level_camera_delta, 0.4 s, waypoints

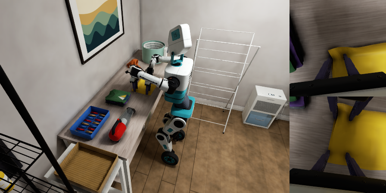R 29 1096 1456, -7 100 3, 35 -1 94, 61. L -103 1097 1503, 7 100 -1, 34 -1 94, 44. Base. Camera 1111, 0 62 78, 100 0 0

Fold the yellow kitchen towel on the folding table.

R503504507500499499480 L502504506500500500489 B500500500
